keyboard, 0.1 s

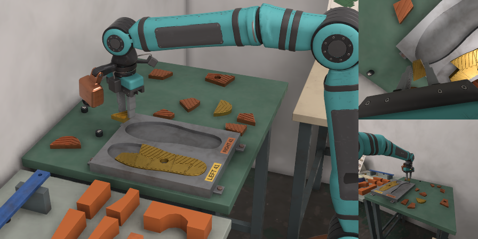R -154 848 1438, 0 100 1, 67 1 -75, 32. Camera 930, 0 52 85, 100 1 0

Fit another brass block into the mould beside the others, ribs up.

> d3 f1 s22 q6 x30
